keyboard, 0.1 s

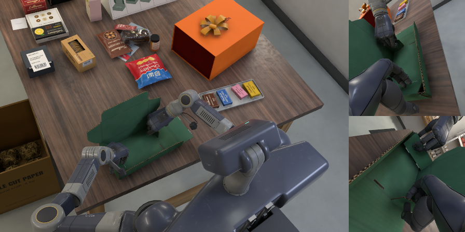R 57 1464 931, -21 95 21, -80 -5 -60, 0, tips 16 37 105, 19 51 107, 7 45 61, -10 43 56, -22 42 51. L -73 1435 750, -1 100 0, -60 0 -80, 45, tips 13 0 124, 19 -60 126, 1 -61 128, -10 -41 63, -22 -39 57. Base. Camera 1496, 8 82 57, 100 -10 0

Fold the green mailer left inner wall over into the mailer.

L> d5 s5 q5 x4 middle 0 1 0
